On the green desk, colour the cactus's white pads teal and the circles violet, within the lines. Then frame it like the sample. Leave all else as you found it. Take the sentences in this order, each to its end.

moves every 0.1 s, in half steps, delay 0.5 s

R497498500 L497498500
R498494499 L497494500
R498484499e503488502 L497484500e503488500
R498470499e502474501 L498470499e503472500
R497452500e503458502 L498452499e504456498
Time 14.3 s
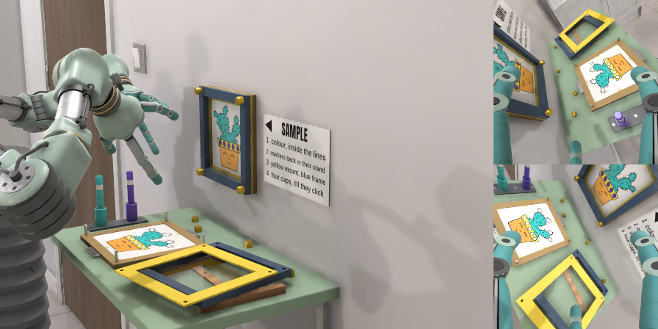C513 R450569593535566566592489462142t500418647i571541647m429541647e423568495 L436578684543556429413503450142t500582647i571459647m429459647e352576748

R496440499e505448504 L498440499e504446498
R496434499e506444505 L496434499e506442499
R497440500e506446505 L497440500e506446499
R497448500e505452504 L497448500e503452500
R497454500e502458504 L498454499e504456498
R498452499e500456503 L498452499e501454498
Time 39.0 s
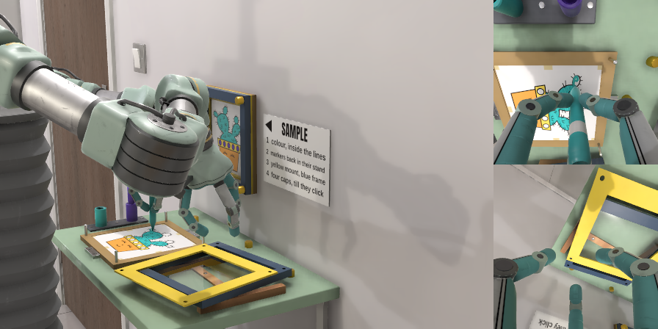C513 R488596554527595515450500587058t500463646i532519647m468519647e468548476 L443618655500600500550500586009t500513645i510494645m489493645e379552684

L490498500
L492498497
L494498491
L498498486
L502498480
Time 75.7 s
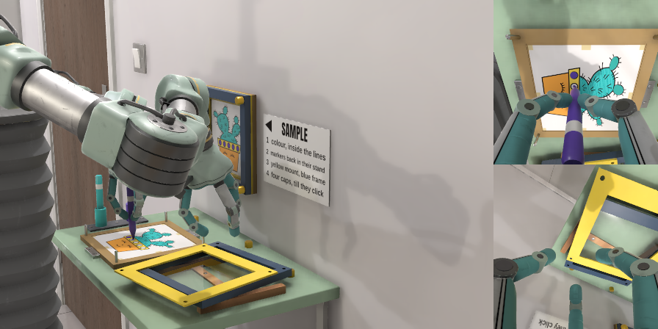C513 R488596554527595515450500587058t500463646i532519647m468519647e468548476 L433618640500600500550500586009t500511645i511493645m489493645e378553684

L491498491
L494498491
L501498491
L505498494
L506498495
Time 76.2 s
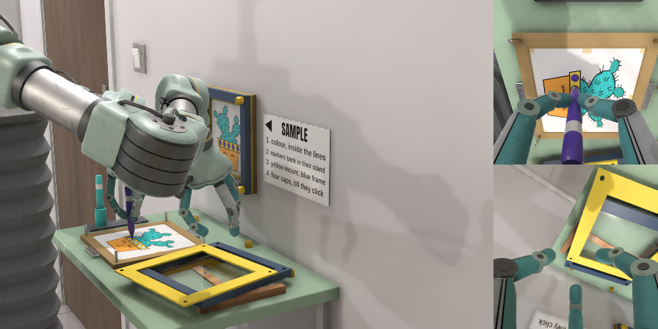C513 R488596554527595515450500587058t500463646i532519647m468519647e468548476 L432618641500600500550500587009t500511645i511493645m489493645e377553684

L507498497
L506498502
L505498506
L501498508
L497498510
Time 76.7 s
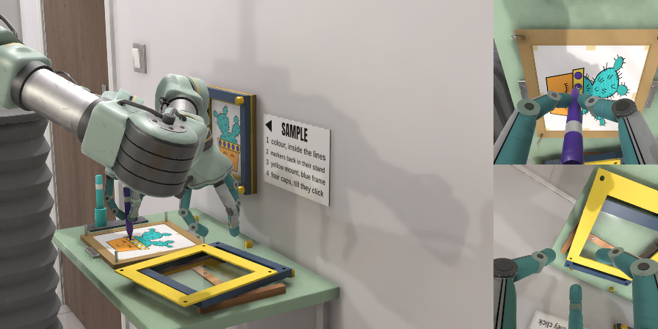C513 R488596554527595515450500587058t500463646i532519647m468519647e468548476 L432618639500600500550500587009t500511645i511493645m489493645e378553684

L493498510
L491498509e490506500
L490498503
L490498500
L490498493
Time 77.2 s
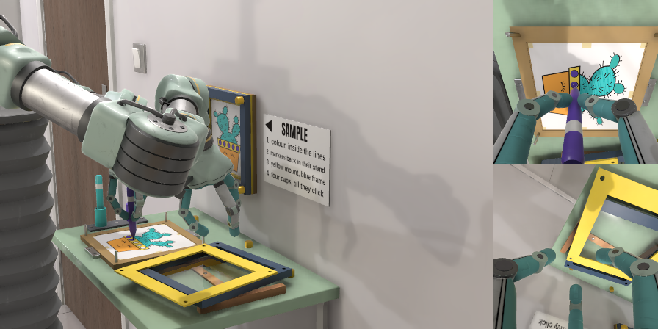C513 R488596554527595515450500587058t500463646i532519647m468519647e468548476 L434618640500600500550500587009t500511645i511493645m489493645e379553683

L491498491
L497498490
L503498492
L505498496
L506498499
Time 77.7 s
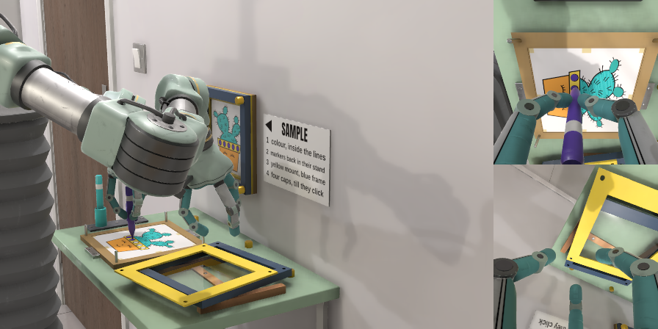C513 R488596554527595515450500587058t500463646i532519647m468519647e468547476 L433618641500600500550500587009t500511645i511493645m489493645e377554684

L502498504t499481489m531514476
L500498507
L495498506
L493498503
L494494498
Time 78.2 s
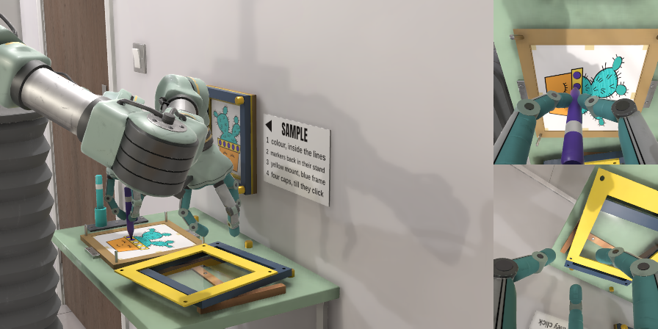C513 R488596554527595515450500587058t500463646i532519647m468519647e468547476 L432618640500600500550500587009t500511645i511493645m489493645e378554683

L498490496
L508488481
L517490466
L517498466
L508504481
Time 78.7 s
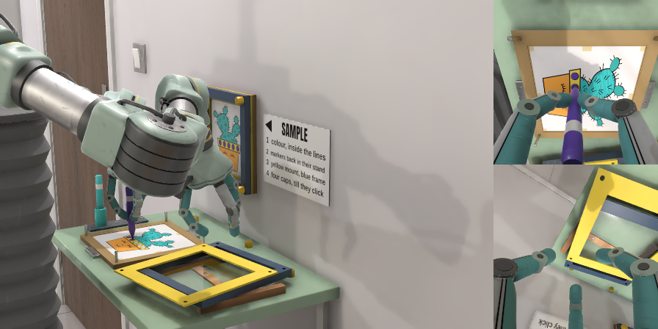C513 R488596554527595515450500587058t500463646i532519647m468519647e468547476 L433618641500600500550500587010t500511645i511493645m489493645e377554684

L501506496
L497504500
L496502499
hold
hold
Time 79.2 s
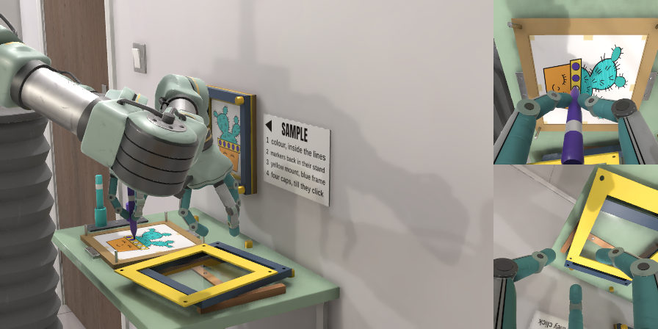C513 R488596554527595515450500587058t500463646i532519647m468519647e468547476 L434616637500600500550500586010t500511645i511493645m489493645e382553682

L497498500
hold
Lt499481489i469514476m531515475
L499498504
L501498506
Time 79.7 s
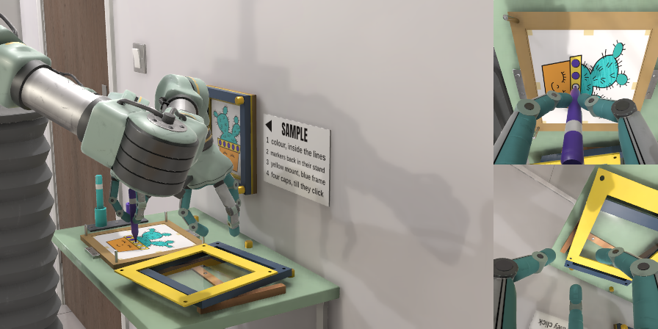C513 R488596554527595515450500587058t500463646i532519647m468519647e468547476 L435618635500600500550500587010t500511645i511493645m489493645e382554681

L498498506
L496498505
L493498503
L490498500
L491498496
L492498494
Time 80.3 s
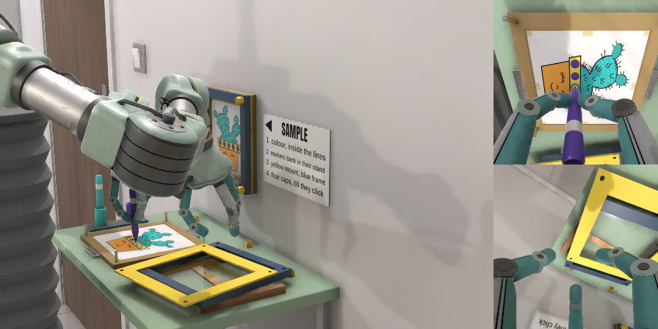C513 R488596554527595515450500587058t500463646i532519647m468519647e468547476 L436618636500600500550500587010t500511645i511493645m489493645e382554681

L496498492
L499498492
L501498491
L505498494
L507498497
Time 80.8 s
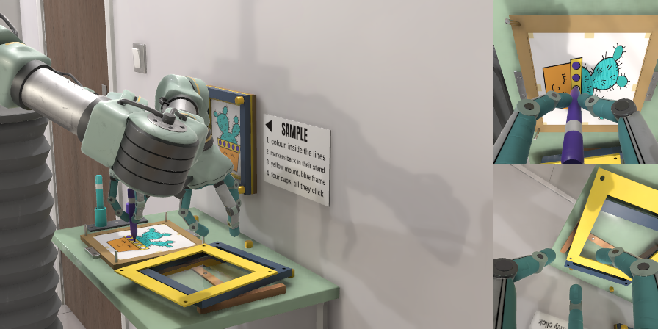C513 R488596554527595515450500587058t500463646i532519647m468519647e468547476 L435618636500600500550500587010t500511645i511493645m489493645e381554682

L507498500
L505498506
L503498507
L500498510
L496498509
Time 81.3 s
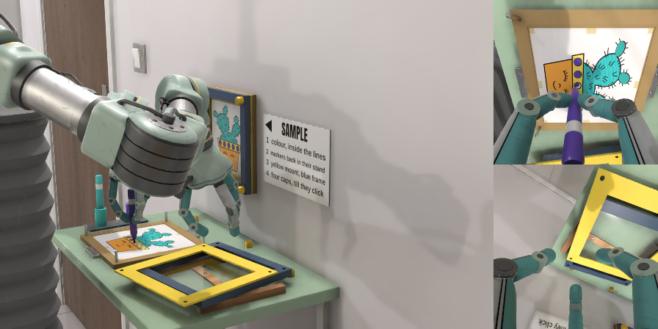C513 R488596554527595515450500587058t500463646i532519647m468519647e468547476 L435618635500600500550500587009t500511645i511493645m489493645e382554681

L491498509
L488498506
L487498501
L488498496
L490498493
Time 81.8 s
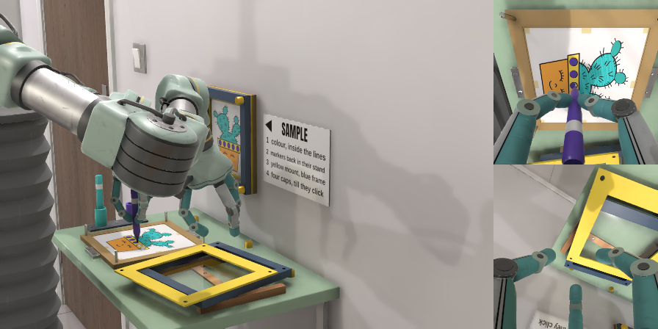C513 R488596554527595515450500587058t500463646i532519647m468519647e468547476 L436618636500600500550500587010t500511645i511493645m489493645e383554681

L493498493
L499498492
L503498492
L508498496
L509498501
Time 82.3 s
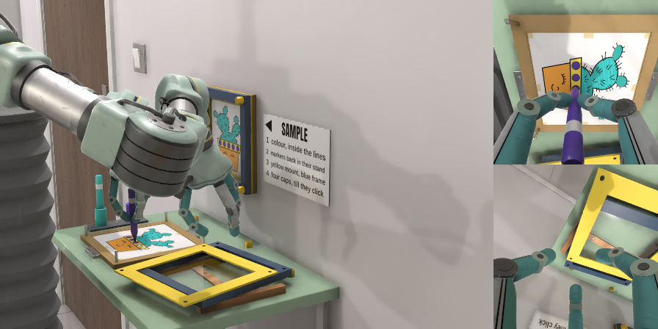C513 R488596554527595515450500587058t500463646i532519647m468519647e468547476 L435618636500600500550500587010t500511645i511493645m489493645e381554682

L504498505
L500498507
L494498505
L492498504
L491498499
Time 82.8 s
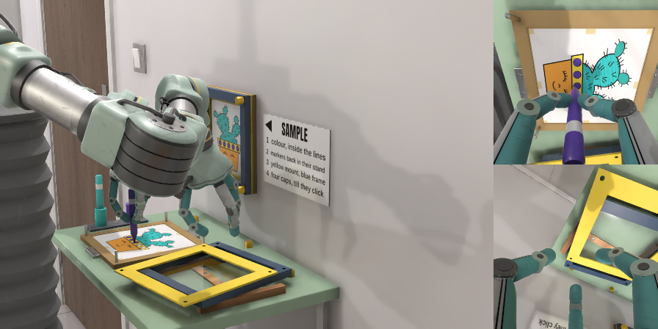C513 R488596554527595515450500587058t500463646i532519647m468519647e468547476 L435618635500600500550500587009t500511645i511493645m489493645e382554681

hold
L495494496
L501490496
L510488483
L518490468
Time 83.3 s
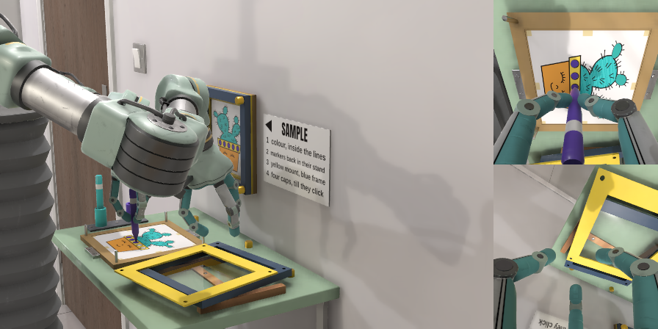C513 R488596554527595515450500587058t500463646i532519647m468519647e468547476 L435618636500600500550500587010t500511645i511493645m489493645e382554681

L517496470
L510502483
L502506494e501514491
L497506500
hold
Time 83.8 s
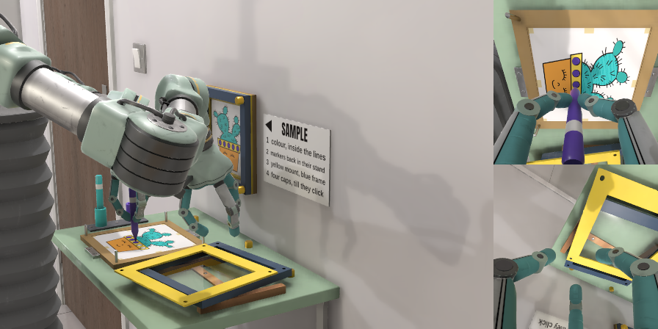C513 R488596554527595515450500587058t500463646i532519647m468519647e468547476 L436617634500600500550500587010t500511645i511493645m489493645e383553681

hold
hold
hold
L494498498
L491498499
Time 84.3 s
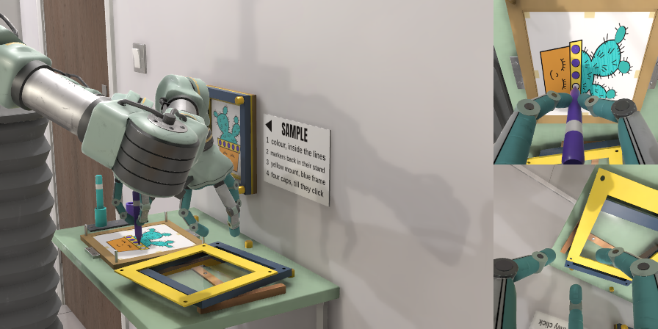C513 R488596554527595515450500587058t500463646i532519647m468519647e468547476 L438618631500600500550500586010t500511645i511493645m489493645e386555678

L490498500
L492498504
L495498506
L498498506
L501498506
L504498505
L506498502
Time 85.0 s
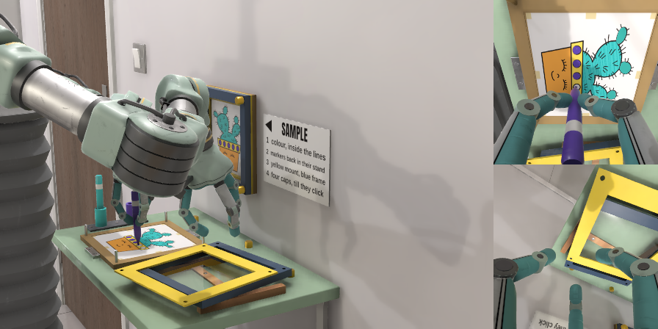C513 R488596554527595515450500587058t500463646i532519647m468519647e468547476 L437618631500600500550500587010t500511645i511493645m489493645e386555678

L508498499
L506498495
L505498494t499481489m531516474
L499498492
L496498492
